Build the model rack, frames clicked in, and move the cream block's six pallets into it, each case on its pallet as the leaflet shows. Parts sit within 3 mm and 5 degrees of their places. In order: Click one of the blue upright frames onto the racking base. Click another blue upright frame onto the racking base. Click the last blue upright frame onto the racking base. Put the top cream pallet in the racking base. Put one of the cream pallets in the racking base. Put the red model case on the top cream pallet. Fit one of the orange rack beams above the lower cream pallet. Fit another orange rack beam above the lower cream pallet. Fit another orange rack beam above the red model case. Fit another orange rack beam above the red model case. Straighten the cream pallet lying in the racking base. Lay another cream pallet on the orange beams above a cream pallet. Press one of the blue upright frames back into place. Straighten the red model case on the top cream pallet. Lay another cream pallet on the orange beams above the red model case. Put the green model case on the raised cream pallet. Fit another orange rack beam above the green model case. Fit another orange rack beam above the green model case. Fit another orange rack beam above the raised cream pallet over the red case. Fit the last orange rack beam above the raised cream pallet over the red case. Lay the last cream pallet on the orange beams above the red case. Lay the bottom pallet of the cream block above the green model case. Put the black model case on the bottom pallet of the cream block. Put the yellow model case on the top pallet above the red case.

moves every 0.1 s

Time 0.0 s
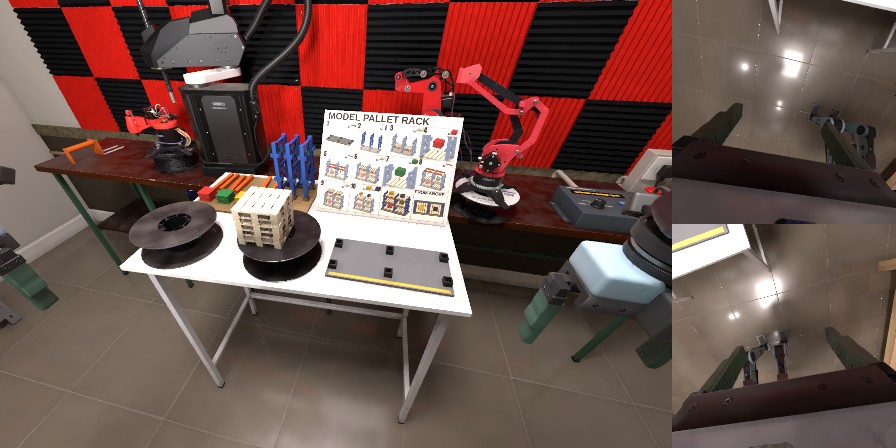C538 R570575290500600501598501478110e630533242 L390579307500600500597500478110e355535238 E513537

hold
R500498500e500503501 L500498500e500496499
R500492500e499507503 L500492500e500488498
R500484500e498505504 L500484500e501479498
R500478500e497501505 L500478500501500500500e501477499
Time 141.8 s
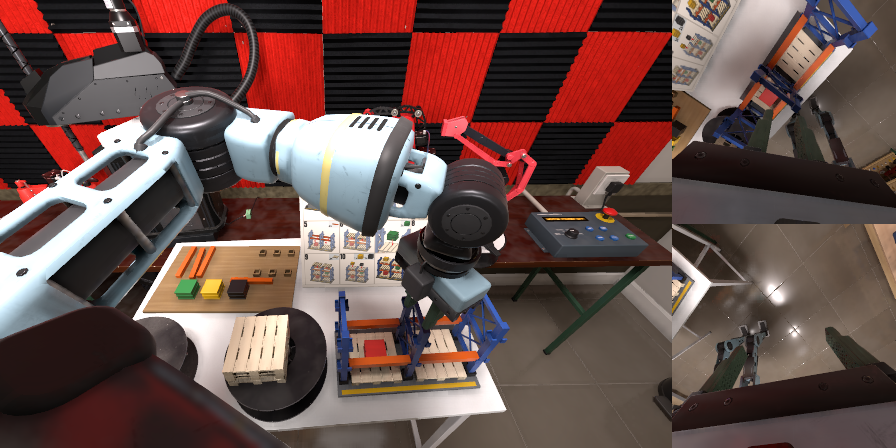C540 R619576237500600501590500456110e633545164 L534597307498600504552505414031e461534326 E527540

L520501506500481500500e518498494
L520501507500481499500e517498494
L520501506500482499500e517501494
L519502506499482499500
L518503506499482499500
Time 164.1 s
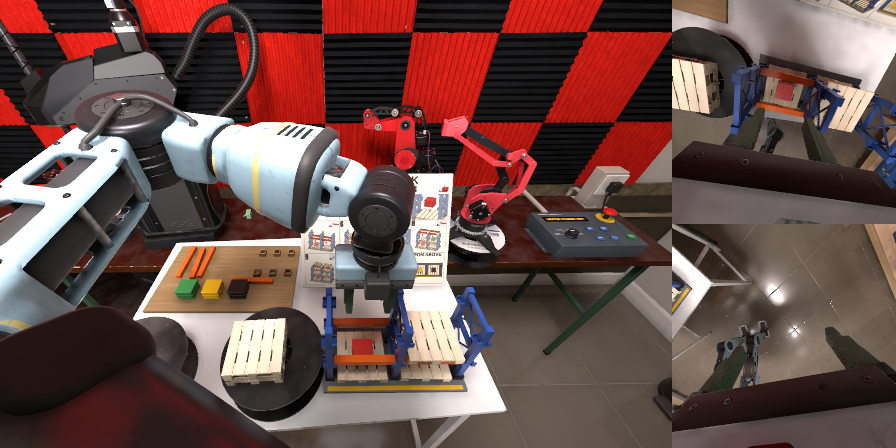C540 R619576237500600501590500456110e633545164 L514605313499600500600501501053e440536329 E527540

L500536500
L501534500501500500500
L500525500
L500517500
L500508500
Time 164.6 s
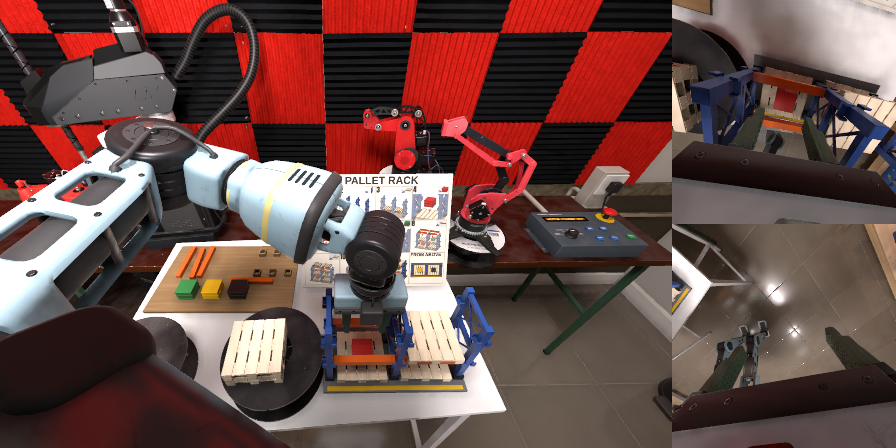C540 R619576237500600501590500456110e633545164 L514620313499600501600501501053e441544329 E527540

L500502500
hold
hold
hold
L500510501
L500521501499500499500e502509500
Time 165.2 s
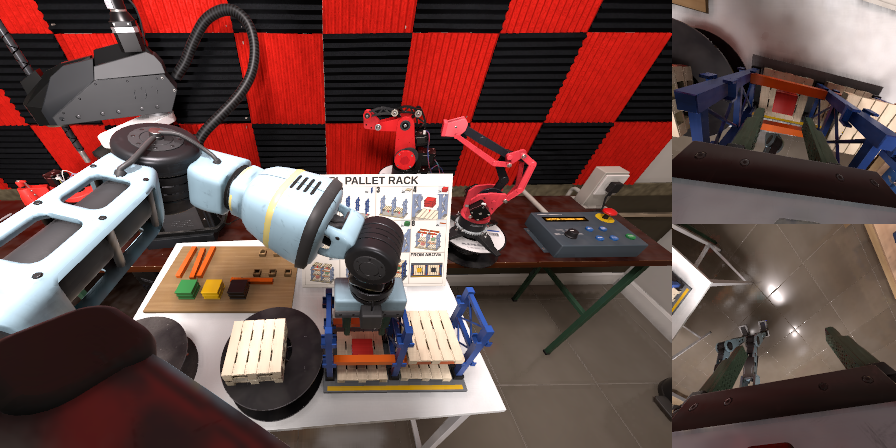C540 R619576237500600501590500456110e633545165 L514624313499600501600501501053e441545330 E527540

L500530501
L500533501500500500500
L500527500
L500517499
L500508500
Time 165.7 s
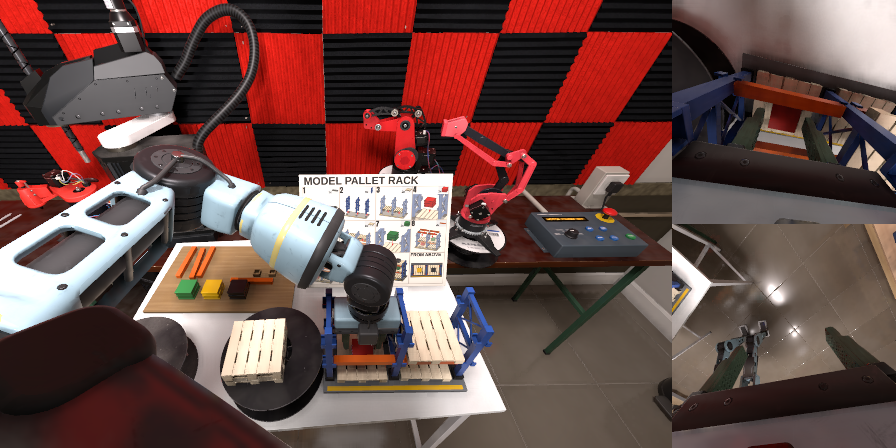C540 R619576237500600501590500456110e632545164 L514637313499600500600501501053e443553329 E527540

hold
hold
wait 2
L500508499
L500515499
L500516499
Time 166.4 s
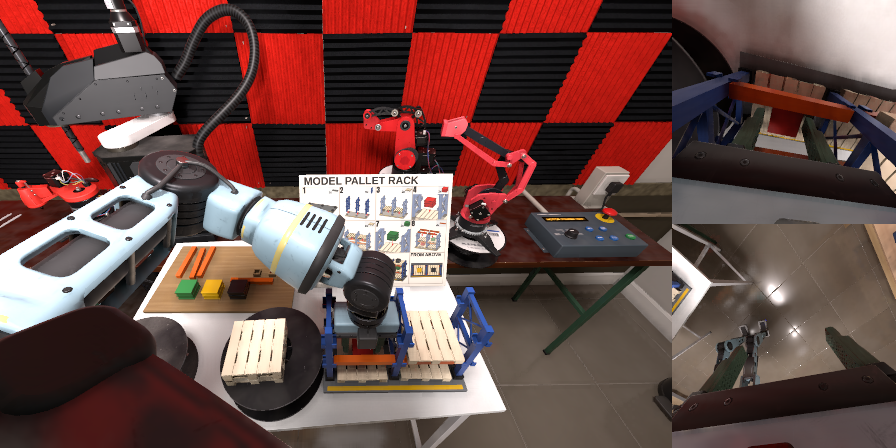C540 R619576237500600501590500456110e633545164 L514640313499600500600501500053e444555329 E527540

L500512500501500500500
L500507500
L500502500
hold
L500500500500500500479
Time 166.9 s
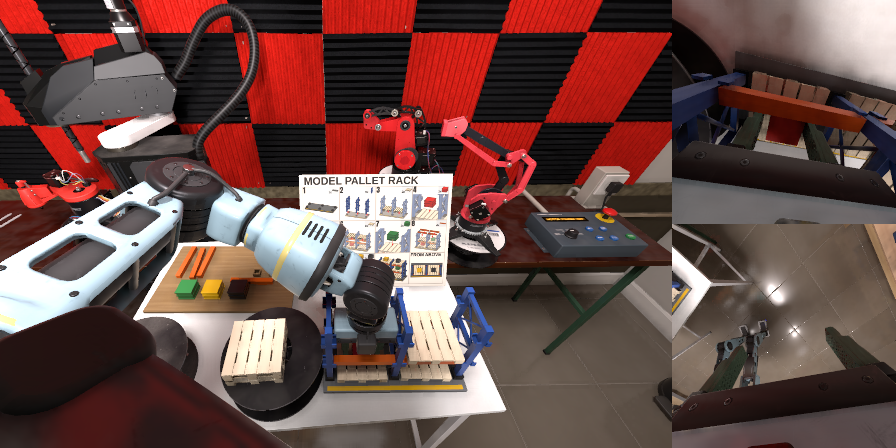C540 R619576237500600501590500456110e633545164 L514644313499600501600501500053e444557329 E527540

hold
hold
hold
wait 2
L500498500500500500490
L500497500
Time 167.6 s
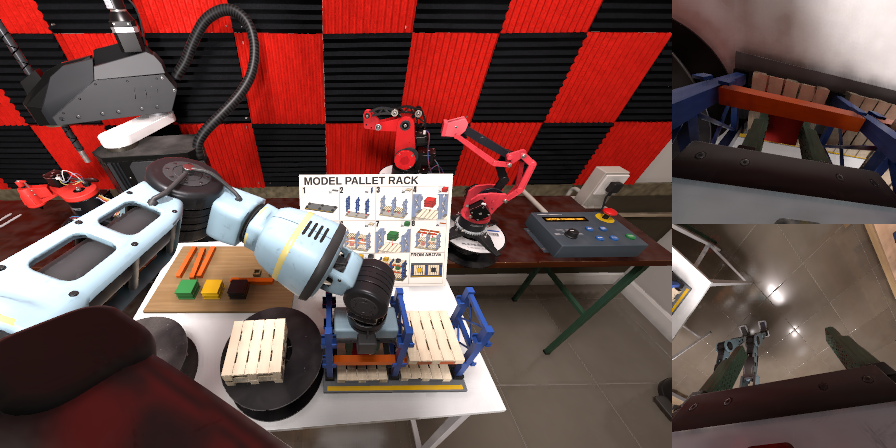C540 R619576237500600501590500456110e633545164 L514643313499600501600501500039e444557329 E527540

L500498502e500495501
L499500503
hold
L500502501
hold
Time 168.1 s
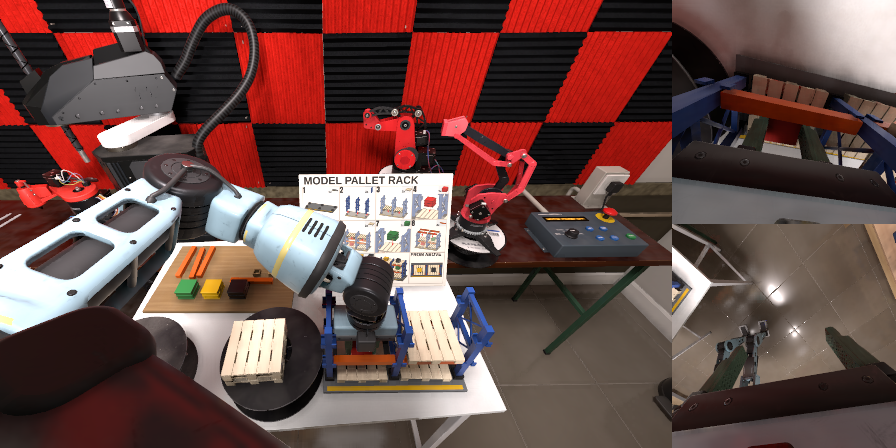C540 R619576237500600501590500456110e633545164 L514643314499600501600501500039e444556329 E527540

L500502500500500500513
hold
hold
hold
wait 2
L500489499
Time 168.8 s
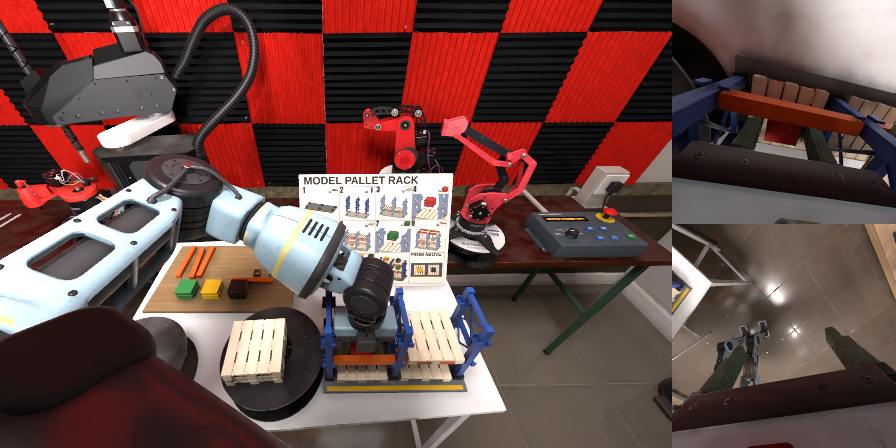C540 R619576237500600501590500456110e632545164 L514643314499600501600501500052e445556329 E527540

L500478498
L500466499
L501459500e493476501
L501455500e495474500
L500453500499500500500e492473500
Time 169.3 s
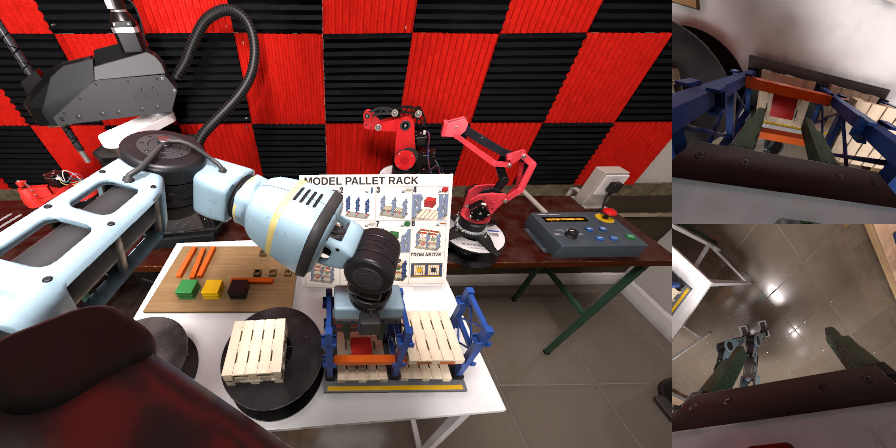C540 R619576237500600501590500456110e633545164 L514625313500600502600500501052e442547330 E527540

L500453500e493474499
L500453500500501500500e493475498
L496455499500504500500e491477497
L490461498500508500540e486482497
L485473498500512500540e482486497
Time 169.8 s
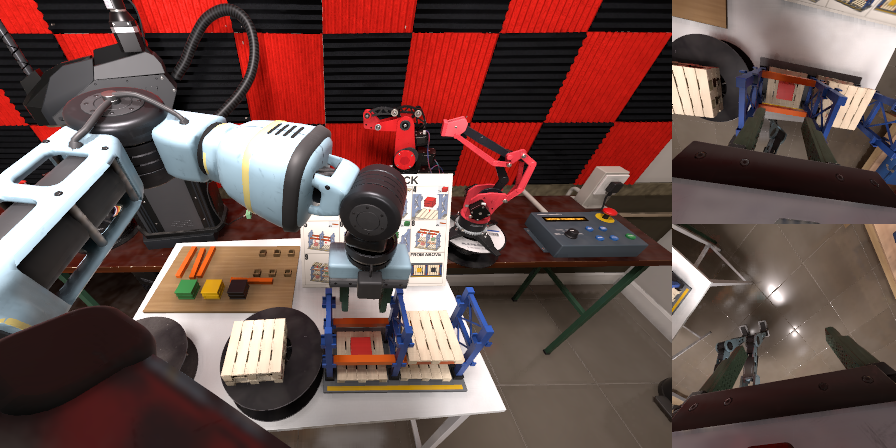C540 R619576237500600501590500456110e632545164 L512601313500600501600500495056e436534328 E527540

L480486497500516500540
L478492497500518500540
L477494497500519500500
L477496497500518501500
L477498497500518501500
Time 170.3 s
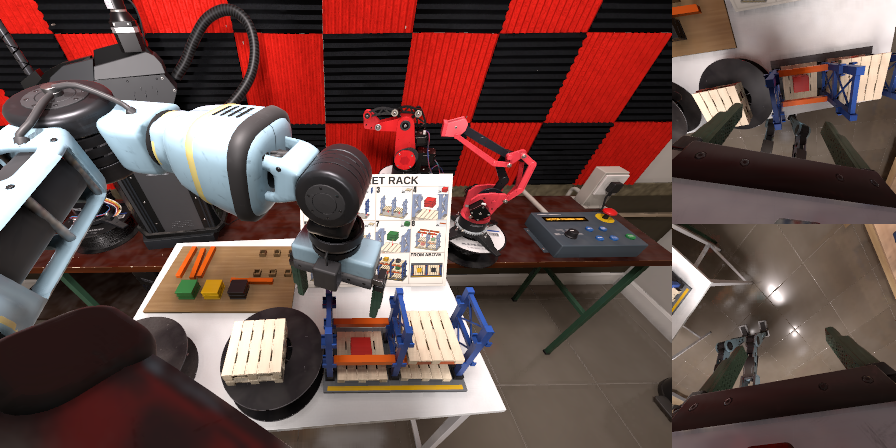C540 R619576237500600501590500456110e633545164 L500595311500600501593500463110e424532326 E527540

L478500497500518500500
L477502497500518500500
L477504498500518500500
L477506498500518500500
L478508497500518501500e479503493
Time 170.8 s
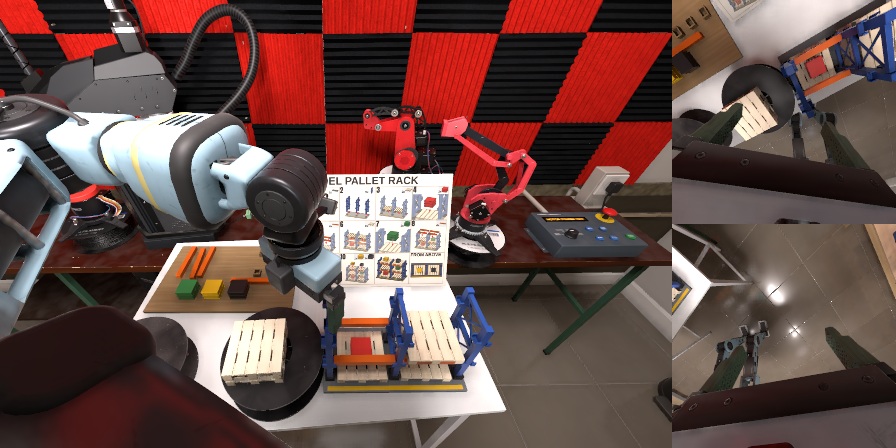C540 R619576237500600501590500456110e633545164 L487597310501600501574500433110e411536323 E527540

L478508497500518501500
L479509498500518500500
L480511497500518500500
L480513498500518500500
L481514498500518500500
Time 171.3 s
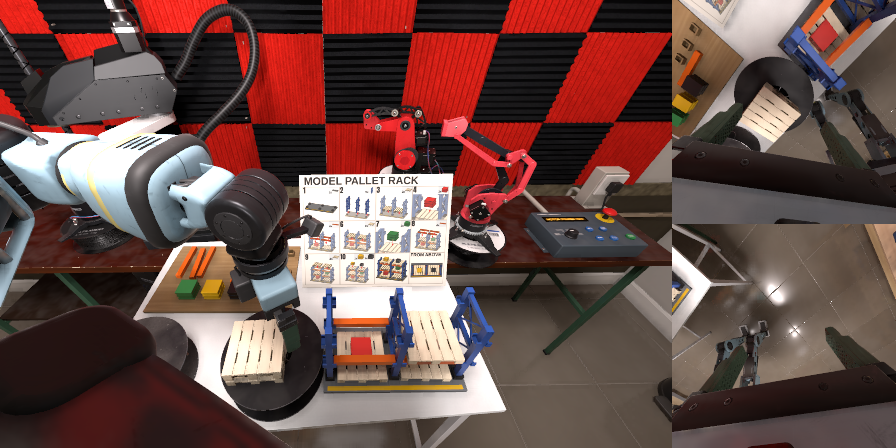C540 R619576237500600501590500456110e633545164 L476602308501600501547500412110e399539318 E527540

L482515497500518500500
L483515497500518500500
L483517498500517500500
L484519498501516500500
L487522498501513501500
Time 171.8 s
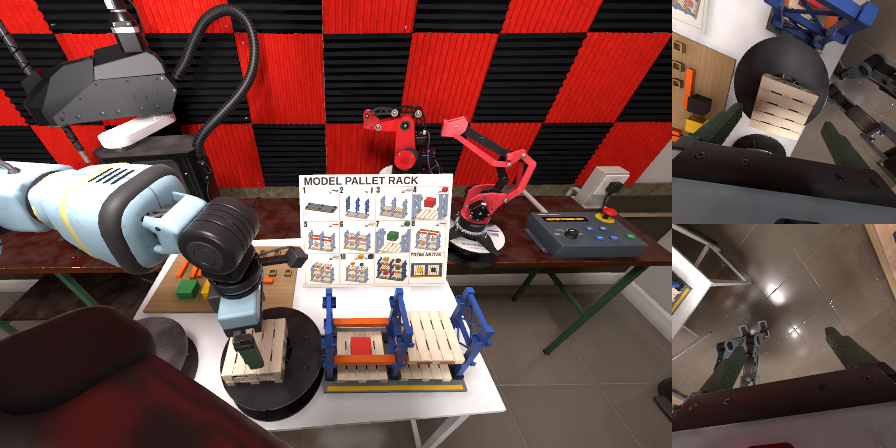C540 R619576237500600501590500456110e633545164 L467611307501600500515500401110e389545312 E527540

L491523499500509501500
L495520500500505500500
L498514500500502500500e498502500
L499507500e501499501
hold
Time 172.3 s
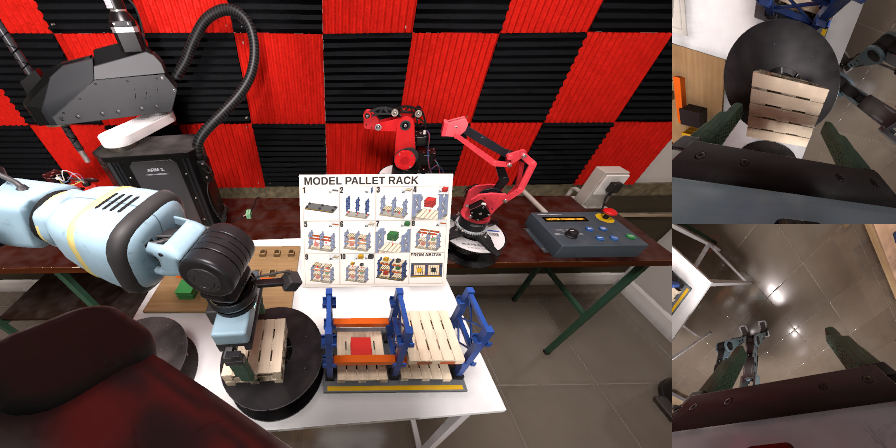C540 R619576237500600501590500456110e633545164 L464620306500600500506500400110e388548311 E527540

hold
hold
hold
L500508500
L500515500
L500515500500500501500
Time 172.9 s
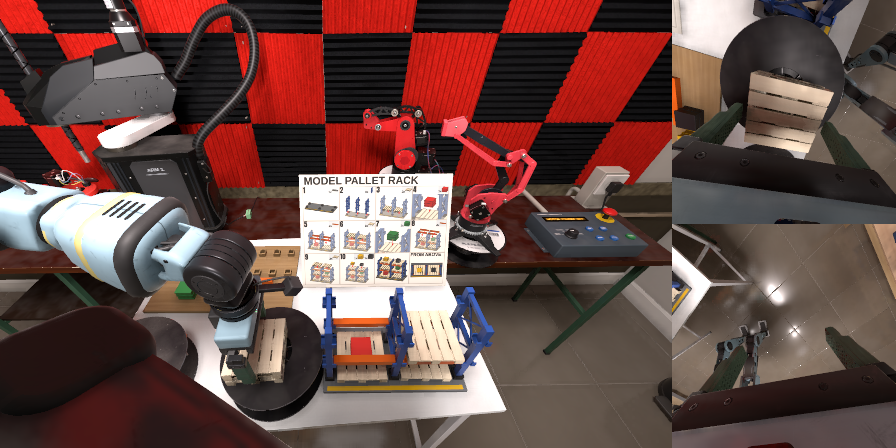C540 R619576237500600501590500456110e633545164 L464624306500600500506500400110e389549312 E527540

L500510500
L500505501
L500502500
hold
L500500500500500500482
hold
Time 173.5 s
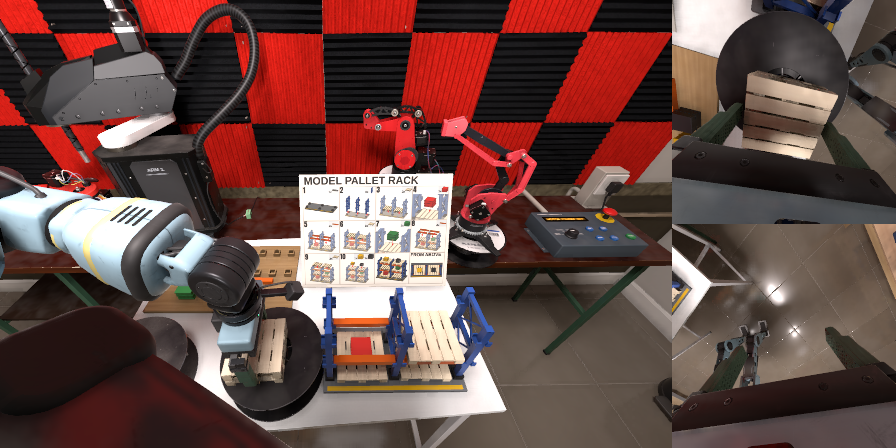C540 R619576237500600501590500456110e633545164 L464626306499600500506500400110e390550313 E527540

hold
hold
hold
hold
L502488499500500500490
L504475499
